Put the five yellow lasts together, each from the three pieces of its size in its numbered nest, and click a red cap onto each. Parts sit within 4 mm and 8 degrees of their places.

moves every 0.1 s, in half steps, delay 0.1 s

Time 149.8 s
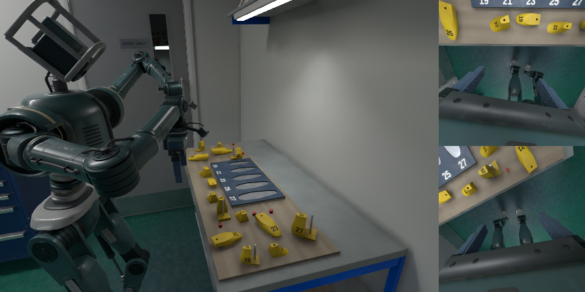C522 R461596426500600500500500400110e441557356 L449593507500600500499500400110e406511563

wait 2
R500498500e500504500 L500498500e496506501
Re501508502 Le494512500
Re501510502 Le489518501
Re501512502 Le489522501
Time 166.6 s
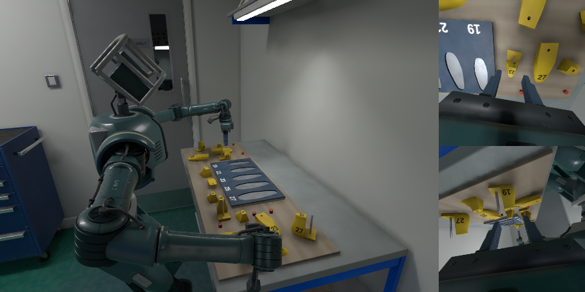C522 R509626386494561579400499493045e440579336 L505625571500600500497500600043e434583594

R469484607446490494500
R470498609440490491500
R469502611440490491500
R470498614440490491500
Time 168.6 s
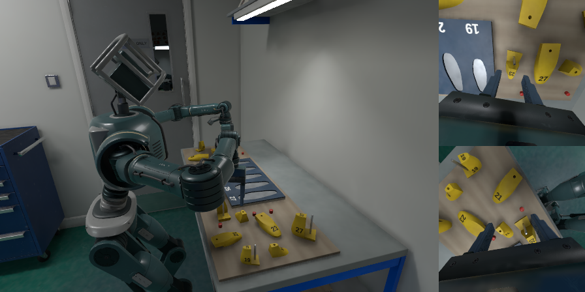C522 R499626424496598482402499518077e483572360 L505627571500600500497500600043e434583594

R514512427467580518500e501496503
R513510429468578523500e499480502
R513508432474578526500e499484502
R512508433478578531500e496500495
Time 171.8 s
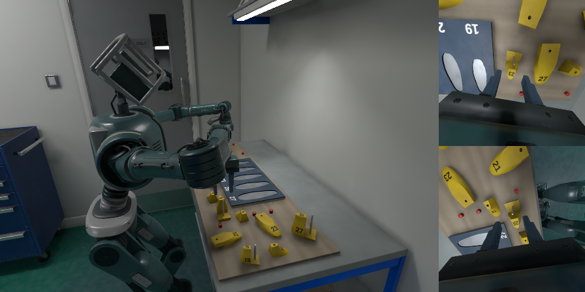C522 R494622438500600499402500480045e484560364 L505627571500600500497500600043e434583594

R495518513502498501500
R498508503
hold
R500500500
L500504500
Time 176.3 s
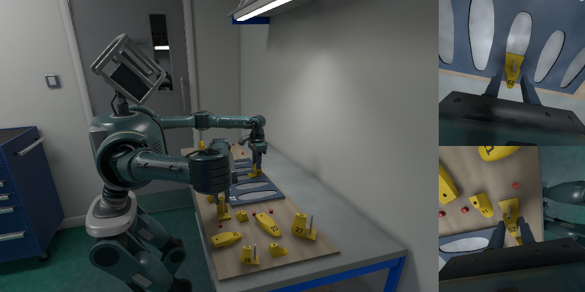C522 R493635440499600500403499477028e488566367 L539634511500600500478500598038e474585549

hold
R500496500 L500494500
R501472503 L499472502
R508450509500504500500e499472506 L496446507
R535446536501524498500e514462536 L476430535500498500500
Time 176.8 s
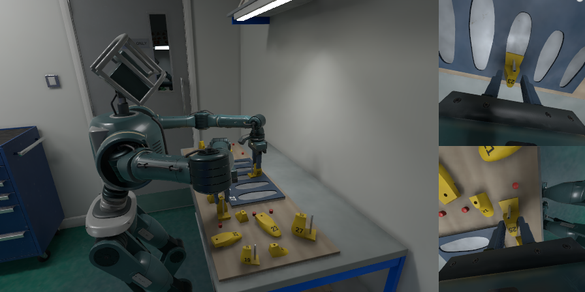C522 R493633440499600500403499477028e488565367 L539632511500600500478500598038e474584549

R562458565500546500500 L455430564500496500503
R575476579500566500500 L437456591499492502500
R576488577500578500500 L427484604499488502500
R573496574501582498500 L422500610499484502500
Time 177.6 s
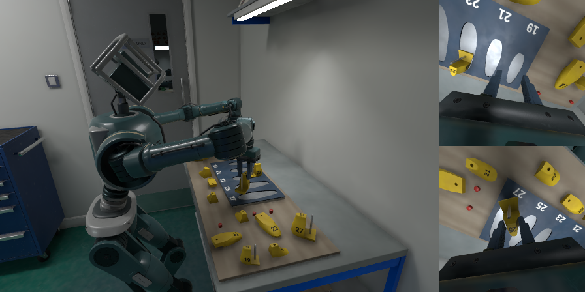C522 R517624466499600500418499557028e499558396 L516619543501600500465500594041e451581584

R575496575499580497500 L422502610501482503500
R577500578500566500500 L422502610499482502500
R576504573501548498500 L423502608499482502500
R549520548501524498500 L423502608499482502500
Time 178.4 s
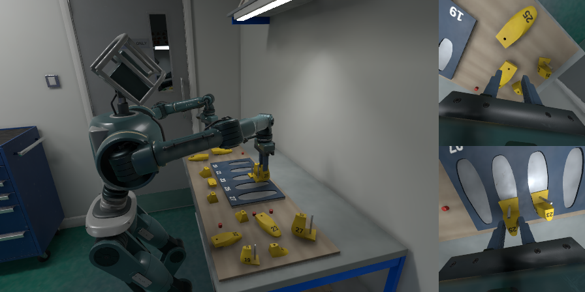C522 R541628491499600500478500598028e501564428 L481620592500600500441500581041e408580601

L432524595500492500500
L456540560
L481548526
L497534505502500501500
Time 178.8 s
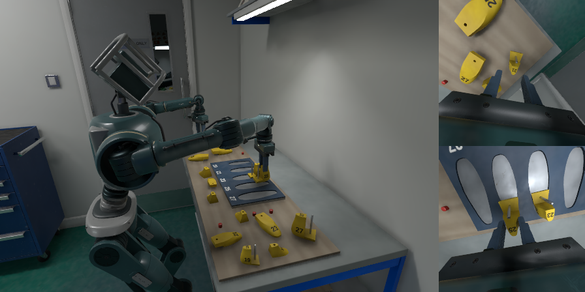C522 R541628491500600500478500598028e501564427 L468625610501600499436501577041e393579601

hold
hold
hold
hold
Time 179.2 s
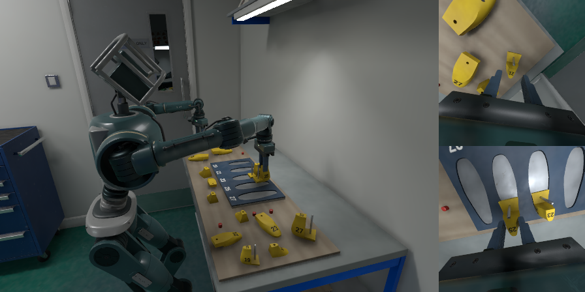C522 R541628490500600500478500598028e501564427 L467629611500600500436500577041e393579601

hold
L503500499
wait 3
R498512499 L500512500
R497524501501500503500 L500526500
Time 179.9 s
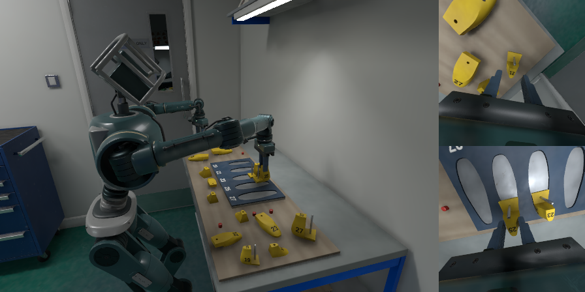C522 R541628490500600500478500598028e501564427 L468629611500600500436500577041e393579601

R498526499 L499532502
R498518499 L499528502
R500508500 L500526500
R500504500500500500513 L500522500500500500471
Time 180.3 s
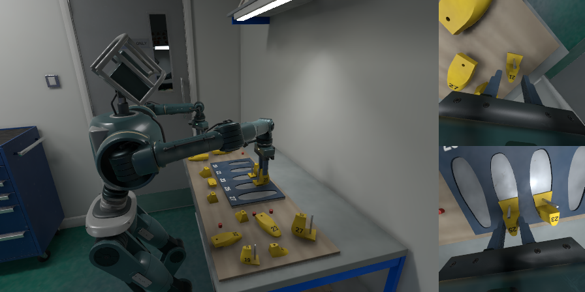C522 R541632490498600500478499598028e502567427 L468634611500600500436500577041e393580601

L500512500
L500504500
hold
hold
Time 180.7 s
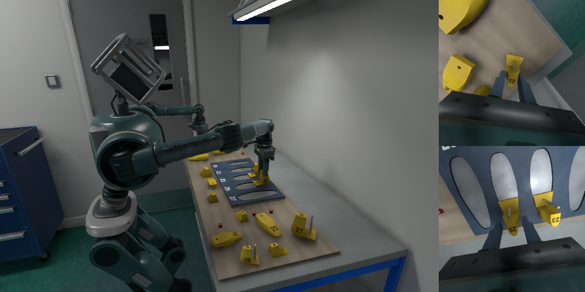C522 R541633490498600500478499598041e502567427 L467637611500600500436500577024e393580601

hold
R500496500 L500496500
R500474500 L501474498
R498450492500498500500 L507446492
R495438460501486498500 L527430469500502500500
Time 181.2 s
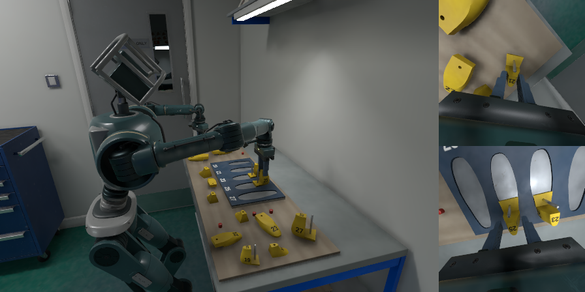C522 R541631490498600500478499598041e501566427 L468636611500600500436500577023e393580601

R490446428500468500525 L549430443500504500500
R490474412500446500500 L569454419502510501500e574502503
R490504409500430500500 L578484407502516501500e586502498
R489520411500422500500 L584502401500520500500
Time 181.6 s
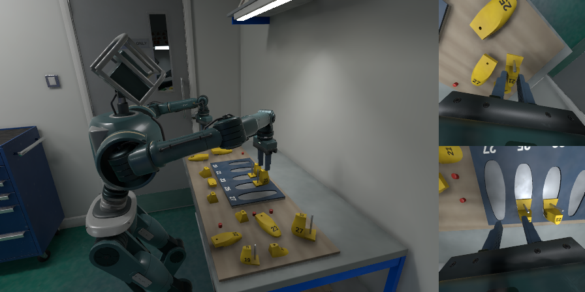C522 R539621478499600500457499590041e502559413 L477623600500600500439500579023e403580602

R489524411500420500500 L584506401498520499500
R489522411498418499500 L584504401498522499500
R490522412497420501500e482510423 L582504400500522500500
R489522413499420502500e478510425 L584504401500520500500
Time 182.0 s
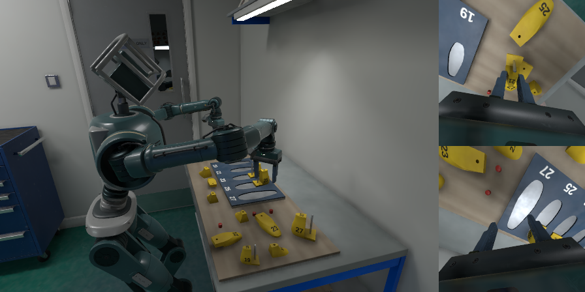C522 R537625459500600501415500552066e500562394 L495623579500600500451500587023e423582598

R488522412500420500500 L584504401500520500500
R488522412500420500500 L584504401499522497500
R489524411499422502500 L584504401499522497500
R488526404499430502500 L584504401499520497500
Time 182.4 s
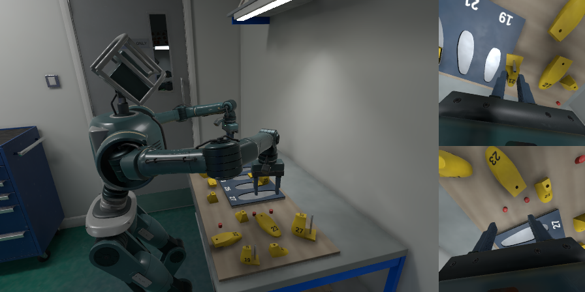C522 R535630440500600501400500496066e494565377 L512624558499600500466500594023e445583588

R488528399500442500500 L584504401500518500500
R490532425500466500500 L578506407500512500500
R494534462 L569510419501506498500
R498524487497498501500 L544522451
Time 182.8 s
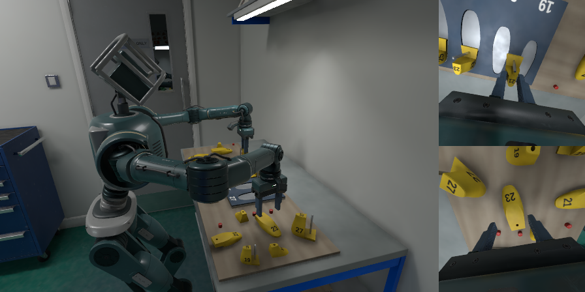C522 R532636421499600501410500457066e486570363 L530625537499600500477500597023e464583570

L517530482
L502524501498500499500
hold
hold
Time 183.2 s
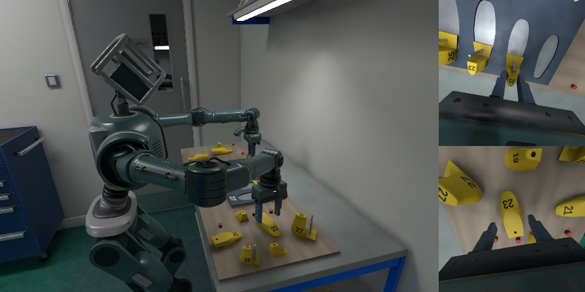C522 R532639420499600500410499456066e485571362 L535630531500600500479500598023e468584563

hold
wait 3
L497500501
hold
hold
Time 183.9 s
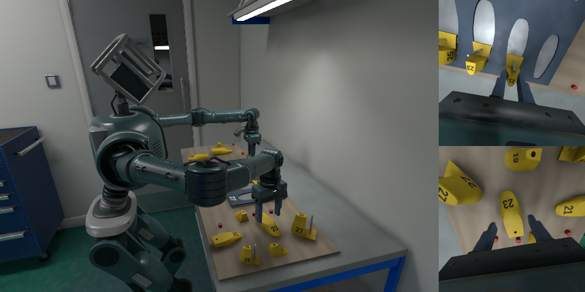C522 R532639420499600500410499456066e485571363 L535630531500600500479500598023e468584563

hold
R500514500 L501510498
R500526500 L503520499500502500500
R500530500e502506501 L503524499
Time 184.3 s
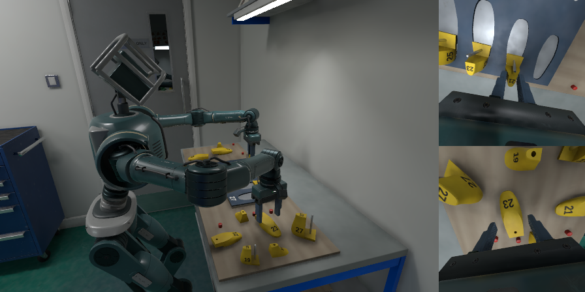C522 R532640420499600500410499456066e486571363 L535631531500600500478500598023e468585563

R500526500e504502505 L500518500
R498524499 L500510500
R498522499500500500471 L500504500500500500513
L500500500
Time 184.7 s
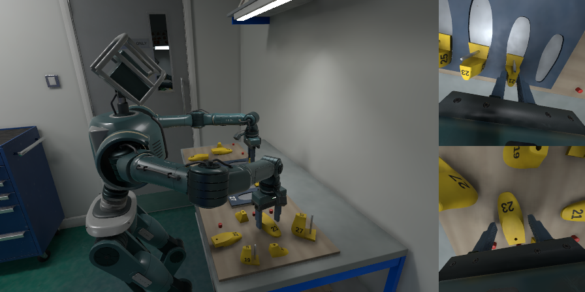C522 R532645420499600500410499456066e486572363 L535635531500600500479500598023e468586563

R501504498
hold
R500500500
hold
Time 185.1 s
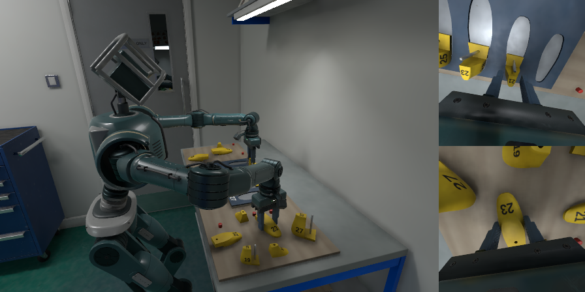C522 R532647420499600500410499456048e486573363 L535635531500600500480500598036e468586563

R499496502 L500496500
R500476509 L499472502
R500454525500504500500 L492446507
R494450568500518500500 L461432524500502500500
R488458606500538500500 L427440544500504500534
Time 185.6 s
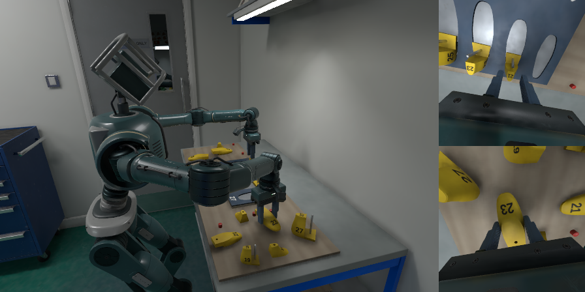C522 R532641423499600500409499458047e487571364 L534628532500600500480500598036e468584564

R488462622500560500500e545472579 L403470562500508500500
R487464619500576500500e541470585 L390500569499510502500
R488466615501584498500e536474590 L384516567499512502500
R488466615500586500500e530474593 L383518569499514502500
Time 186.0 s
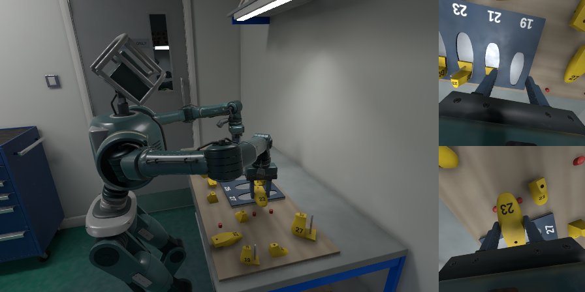C522 R529634445499600500400499495047e496566380 L516622543501600500484500599060e453583581

R488466615500586500500 L383518569501514503500
R488466615500586500500 L383520569501512503500
R488468615500586500500 L384518570499512502500
R488466615500586500500 L384520570499514502500
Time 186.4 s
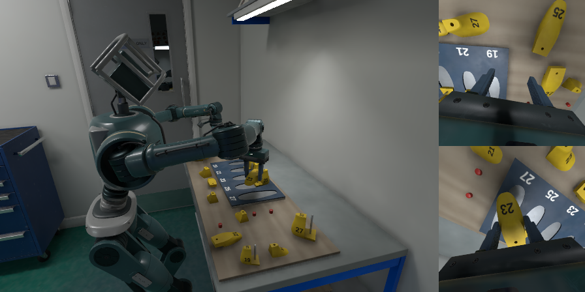C522 R526626472498600499421499561047e501561400 L489626559501600500495500600070e429584596

R487466617500584500500 L386528567499512502500
R487468617500578500500 L400538558499508502500
R488488610500558500500 L435548537
R490510595503536499500 L472550516
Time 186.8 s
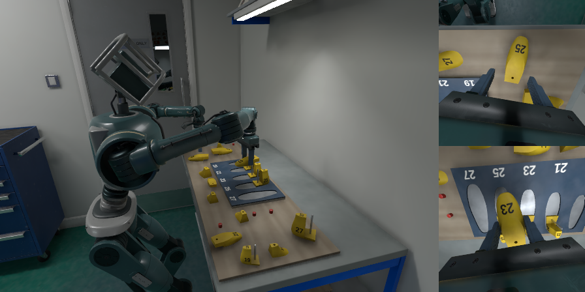C522 R523620497497600499468500595047e500558424 L467633572500600500502500600070e400581602

R495532557503518499500 L495534504
R500538521 L500512500
R502528501500500500500
hold
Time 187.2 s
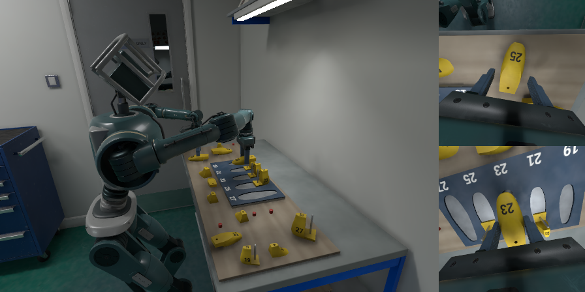C522 R522626508498600500479499598047e498562437 L465639573500600500502500600070e396581601

hold
hold
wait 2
R501504498
R501510498
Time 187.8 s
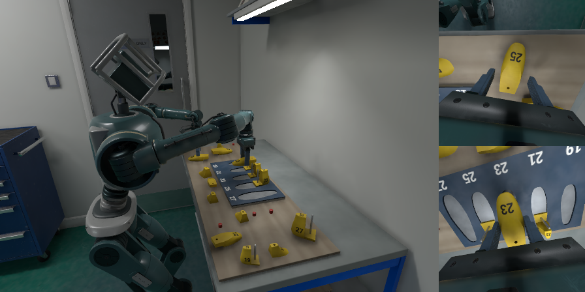C522 R522626507497600500479500598047e498563437 L465639573500600500502500600070e396581601

R501514498
R500514500
R500516500
R500516500
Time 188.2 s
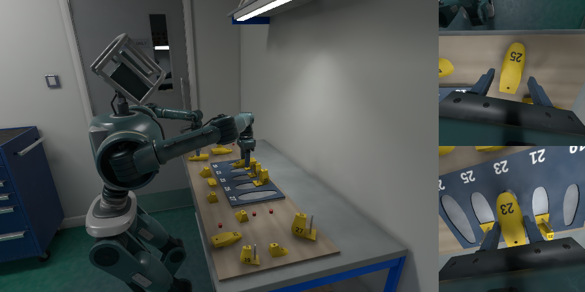C522 R523629507497600500479500598047e498564437 L465639573500600500502500600070e396581601

hold
hold
R498500499
hold
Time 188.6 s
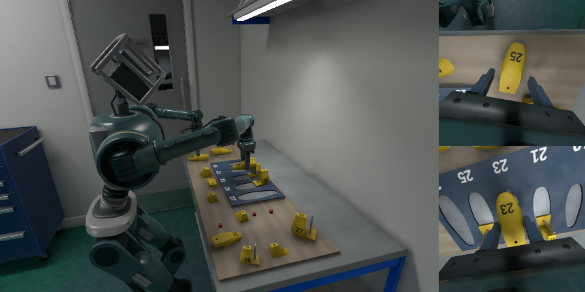C522 R523631507497600500479500598047e499565437 L465639573500600500502500600070e396581601

hold
R500518500 L500510500
R500540500497500501500 L502520501
R500554500 L502526501
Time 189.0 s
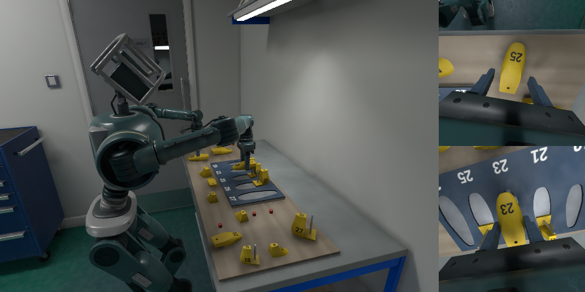C522 R522632507498600500479500598047e499566437 L465639573500600500502500600070e396581601

R500550500500500500500 L502524501501500498500
R500540500 L500520500
R500528500 L500518500
R499514502 L500516500
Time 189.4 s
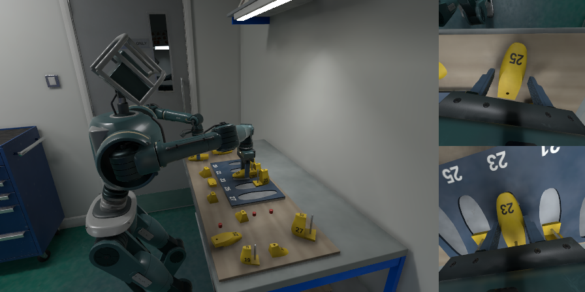C522 R522643507497600499479500598047e499571438 L466644573500600500502500600070e396582601

R499504502500500500513 L500516500500500500471
hold
hold
L500500500
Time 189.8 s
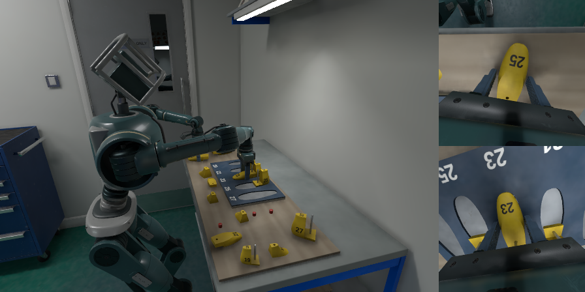C522 R522645507497600499479500598057e499572439 L466647573500600500502500600059e397583601

hold
hold
R499496497 L501496498
R500474496 L504478493
R501448487500498500500e501462482 L513458482
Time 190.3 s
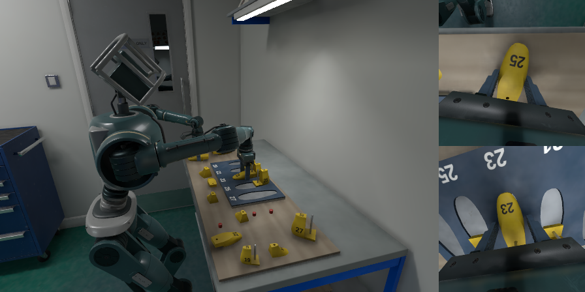C522 R522644507497600499479500598060e499572439 L466647573500600500502500600052e397583601

R501438450500484500500 L535456451e555506501
R501444409500466500500 L557466420500496500500e597516495
R504458380501444498500 L571472400501494503500e625518486
R502468370501426498500 L572474398501492503500e629518475
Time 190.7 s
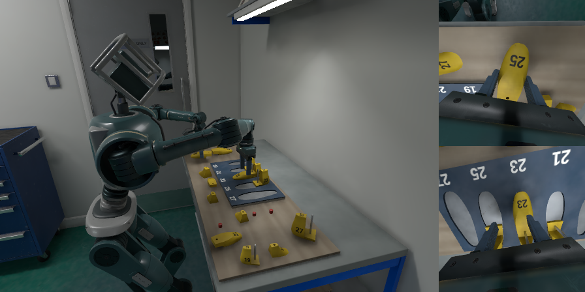C522 R522633497498600499467500594060e501563427 L473639563501600500501500600052e408584601

R501474369500416500500 L572474398500490500500
R501476369500414500500 L572474398500490500500
R501476369500414500500 L573474399500490500500
R501478369500414500500 L572474398500490500500
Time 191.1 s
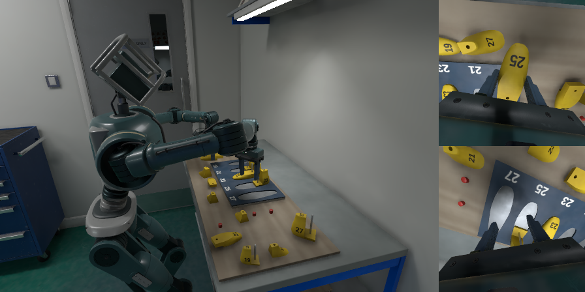C522 R523627470500600500421500562060e500560399 L488634542499600500494500600052e435587593

R501478369499414502500 L571474400498490499500
R502476368499416502500e449506391 L571474400498490499500
R501476369499424502500e441504397 L572474398500490500500
R500478374500436500500 L572474398500490500500
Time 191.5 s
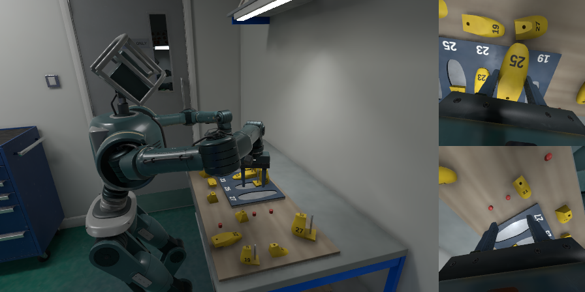C522 R523623446500600500401500512060e492561375 L501629523499600500488500599052e457586578

R500484399500460500500 L572474398500492500500
R500488431497482501500 L572476401499492497500
R501494466 L569480406499494497500
R501498489 L560488419
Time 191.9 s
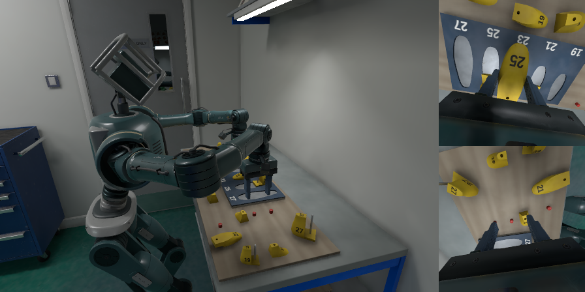C522 R523618422499600501404500473060e481563359 L518623498498600500480499598052e472582555

R501500498 L538508450
L517524482
L504522500
hold
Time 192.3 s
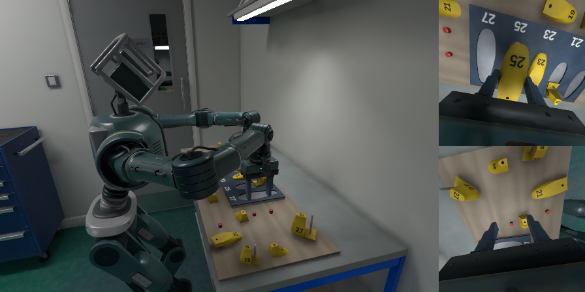C522 R524618420499600500404499473060e480563359 L527624487498600500479499598052e477581541

L499502502500500500500
hold
hold
hold
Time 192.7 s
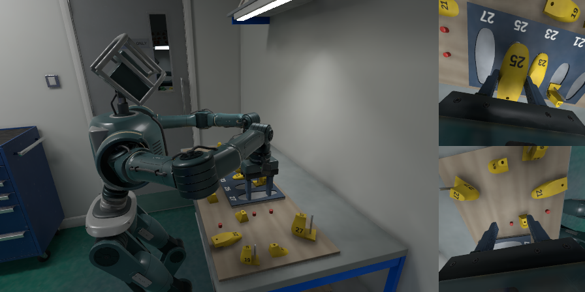C522 R524618420499600500404499473060e480563359 L527625487498600500479500598052e477581541

L500504500
L503508499498500499500
L503512499
L500514500
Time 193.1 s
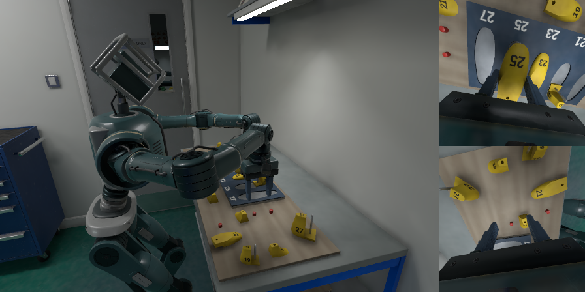C522 R524618420499600500404499473060e480563359 L527627487499600499479501598052e477582542

L500516500
L500514500
L500508500
hold
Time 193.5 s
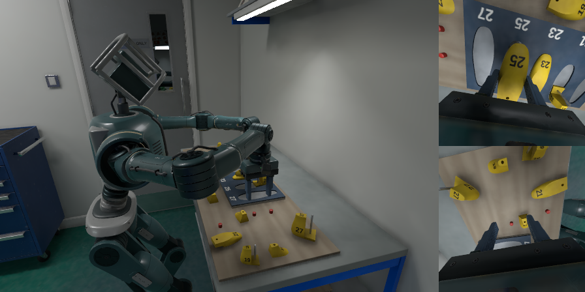C522 R524618420499600500404499473060e480563359 L527630487499600499479500598052e477584542

hold
L498522499
L498544499
L499556502
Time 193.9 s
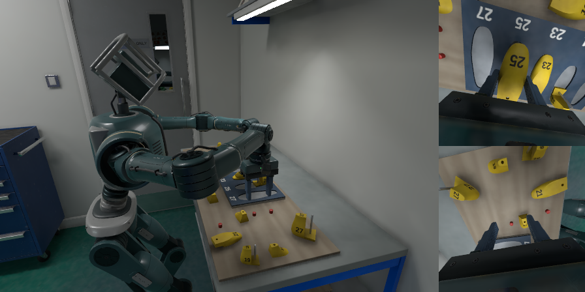C522 R524618420499600500404499473060e480563359 L527633487499600499479500598052e477584542

L502554501
L500546500
L498532499
L498516499
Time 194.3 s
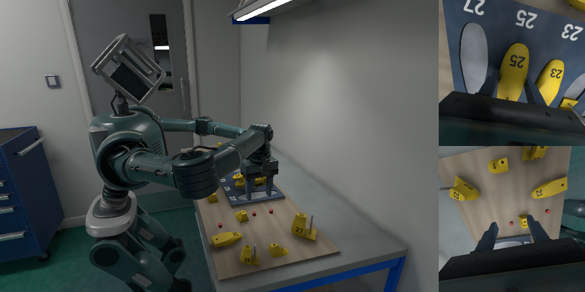C522 R524618420499600500404499473060e480563359 L527643487499600499479500598052e476590542

L500504500500500500513
L500500500
L500500500499500502500
hold
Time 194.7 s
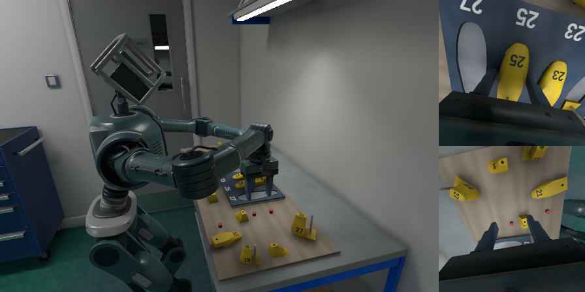C522 R524618420499600500404499473060e480563359 L527645487499600499479500598065e476591542

R496500502500500500484 L500496500
R483504518 L500474500
R468510537 L499444502
R447518562 L498410508
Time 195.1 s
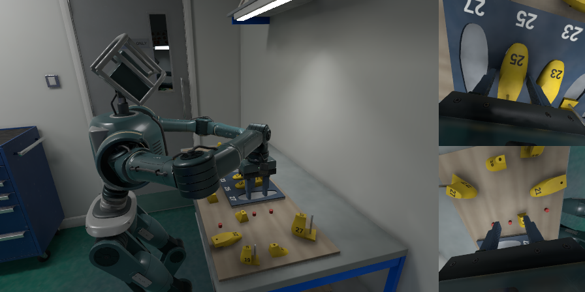C522 R521618423499600500404499473044e481563359 L527641487498600499479501598065e476590542

R431524581 L495394520500502500500
R424528590e534488545 L486424561500510500500
R420528592502502501500e539488557 L476470604500522500482
R420528592e541488565 L470500626500540500500
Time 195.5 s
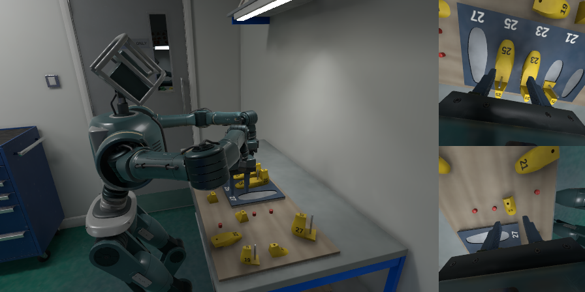C522 R509623437500600499404499473044e486562366 L525624492499600499482501598065e475581547

R420528592e543490578 L469508627500556500500
R422528589 L467508626502564501500
R428528583 L469508627502568501500
R449530558 L469508627500570500500
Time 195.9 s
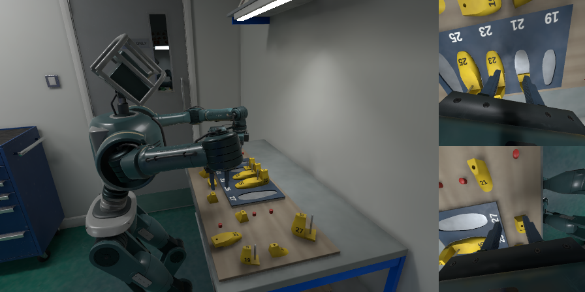C522 R490630458499600499404499474044e495560382 L518625523499600500524500597047e464583569

R473532528 L469510627500570500500
R491524508 L470508626500570500500
L470508626500572500500
L469508627500572500500
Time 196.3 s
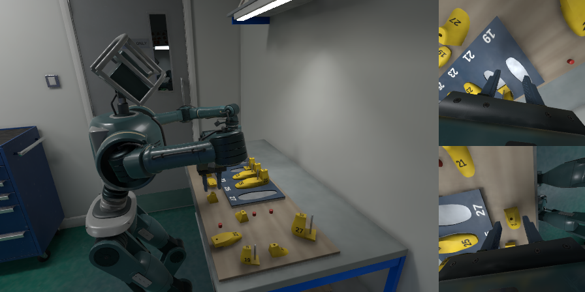C522 R484635464499600499404499474044e499562392 L512627546499600500564500577047e449583585

L469508627500572500500
L470508626500570500500
L472508627501570498500
L472508627501566498500
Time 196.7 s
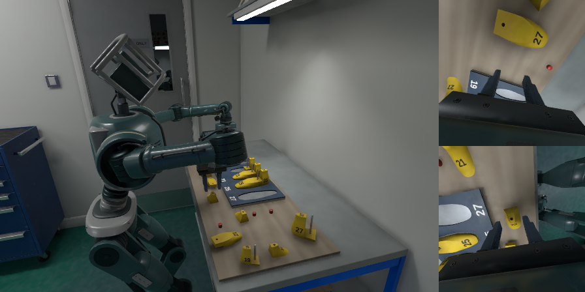C522 R485635464499600500404499474044e499562392 L505629577500600500596500529047e434583594

L469508627500562500500
L470508626502548501500
L472508618502532501500
L480518583
